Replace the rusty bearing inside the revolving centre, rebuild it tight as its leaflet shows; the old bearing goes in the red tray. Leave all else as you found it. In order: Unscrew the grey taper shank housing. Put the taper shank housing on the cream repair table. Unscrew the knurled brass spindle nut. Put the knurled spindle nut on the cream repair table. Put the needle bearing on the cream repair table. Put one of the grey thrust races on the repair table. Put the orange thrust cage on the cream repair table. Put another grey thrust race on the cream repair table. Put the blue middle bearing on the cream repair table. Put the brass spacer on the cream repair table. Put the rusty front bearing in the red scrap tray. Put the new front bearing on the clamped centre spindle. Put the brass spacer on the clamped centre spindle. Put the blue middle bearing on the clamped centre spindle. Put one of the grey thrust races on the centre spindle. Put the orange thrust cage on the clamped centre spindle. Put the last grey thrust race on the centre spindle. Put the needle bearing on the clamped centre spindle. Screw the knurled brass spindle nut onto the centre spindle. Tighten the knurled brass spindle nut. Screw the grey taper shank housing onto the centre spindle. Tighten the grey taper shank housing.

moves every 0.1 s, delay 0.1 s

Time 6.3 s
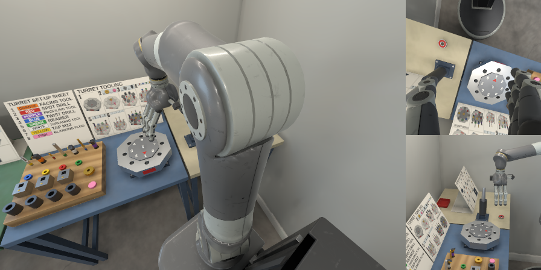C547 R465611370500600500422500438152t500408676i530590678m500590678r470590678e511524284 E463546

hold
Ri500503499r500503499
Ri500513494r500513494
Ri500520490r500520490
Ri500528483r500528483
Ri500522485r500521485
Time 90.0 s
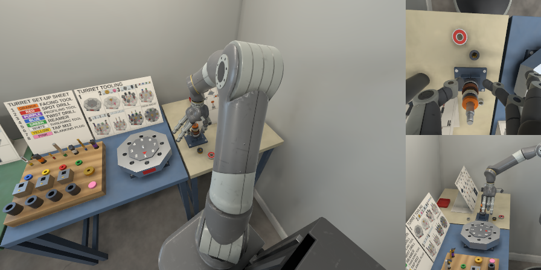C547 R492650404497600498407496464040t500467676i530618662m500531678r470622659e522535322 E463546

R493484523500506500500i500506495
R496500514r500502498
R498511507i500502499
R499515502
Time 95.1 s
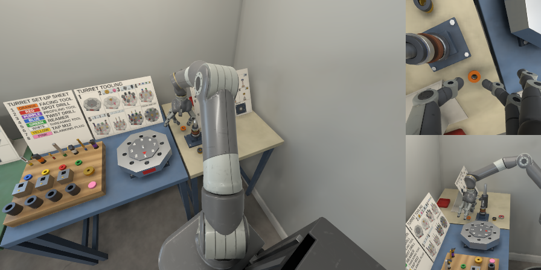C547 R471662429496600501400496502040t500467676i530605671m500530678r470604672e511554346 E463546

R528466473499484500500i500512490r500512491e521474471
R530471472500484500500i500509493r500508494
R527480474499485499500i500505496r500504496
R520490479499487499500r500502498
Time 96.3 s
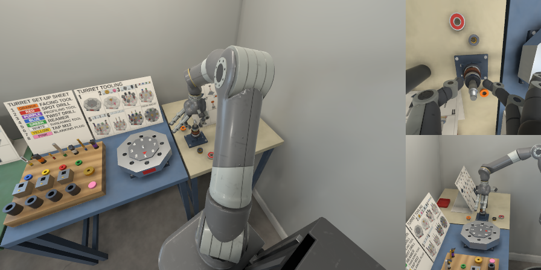C547 R489652411496600499405496469041t500467676i530623659m500531678r470625657e523539329 E463546

R501500500t500505500m500495500
R501501500
Rm500495500
Rt500504500m500495500
Rt500504500m500495500
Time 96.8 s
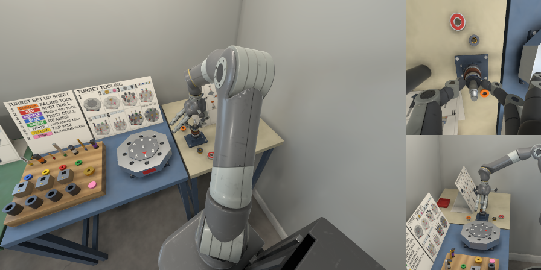C547 R490652411496600499405496469032t500471676i530623659m500526678r470625657e523539329 E463546

Rt500501500m500498499
Rt500504499i500499500m500493498r500497503
Rt500507498i500495504m500488496r500493506
Rt500508497i500492506m500487495r500493506
R500499500t500509497i500493505m500486495r500492506
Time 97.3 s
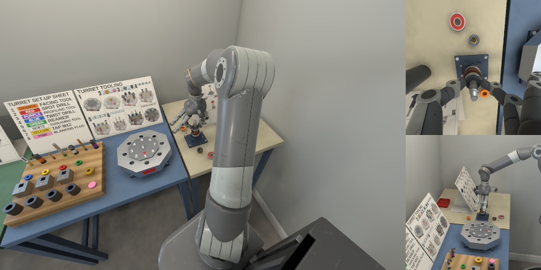C547 R490652411496600499405496469029t500472676i530619662m500525678r470622659e523539329 E463546

Ri500496503m500487496r500492506
Ri500499501r500492506
R500499500r500492505
R500497500i500500499r500492505
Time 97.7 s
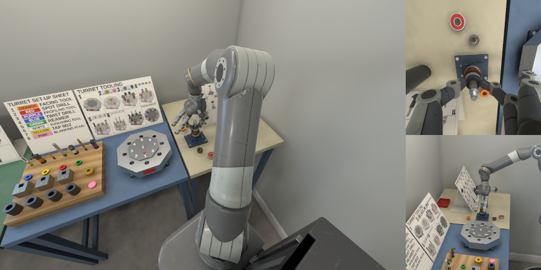C547 R490652411496600499405496469028t500472675i530608670m500524678r470612667e523539328 E463546

R500491500r500492505
R500484500i500499500r500492505
R500477500i500493504r500494503
R500472500
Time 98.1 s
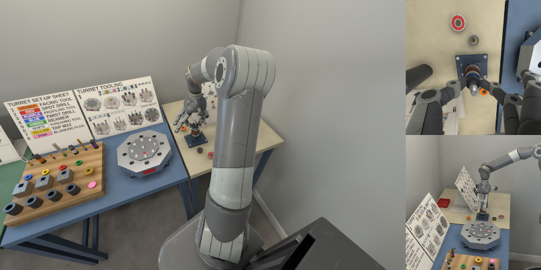C547 R490648411496600499405496469028t500473675i530607670m500524678r470603673e522538327 E463546

R500472499
R501477495i500496502r500497501
R505489485499497500500
R508502473499494500500i500498501r500496501
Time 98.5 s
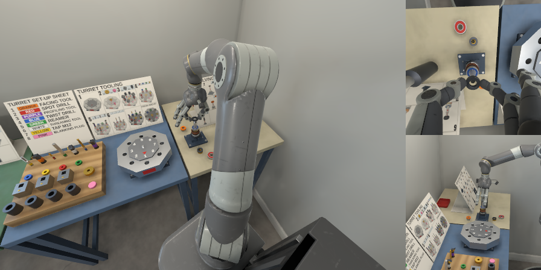C547 R490636410496600500405496468028t500473675i530600674m500524678r470597675e522534320 E463546

R510515465500492500500i500498501
R511526461500491500500
R510536467500492500500
R507543476499494500500
